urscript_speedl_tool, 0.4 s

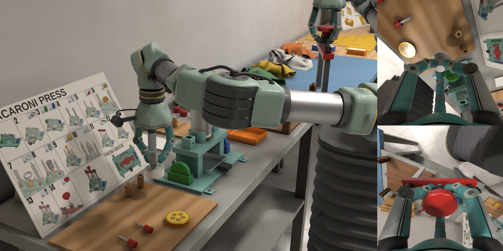R 417 283 1436, 0 100 0, -60 0 -80, 20, tips 0 -19 145, 15 9 145, -15 9 146. L -84 496 1036, 0 100 0, -86 0 50, 12, tips 0 14 146, 12 -6 146, -12 -7 146. Base. Camera 620, 0 37 93, 100 0 0

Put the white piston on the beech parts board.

speedl(in_tool([0.001, 0.001, 0.000, 0.00, 0.00, 0.00]), a=5) # right
rq_move(190) # right
set_thumb([0.000, 0.000, 0.000]) # right
set_index([0.000, 0.000, 0.000]) # right
set_middle([0.000, 0.000, 0.000]) # right
speedl(in_tool([0.126, 0.005, 0.133, 0.00, 0.00, 0.00]), a=5) # left
rq_move(254) # left
set_thumb([0.000, 0.000, 0.000]) # left
set_index([0.000, 0.000, 0.000]) # left
set_middle([0.000, 0.000, 0.000]) # left
set_base([0.000, 0.000, 0.000])
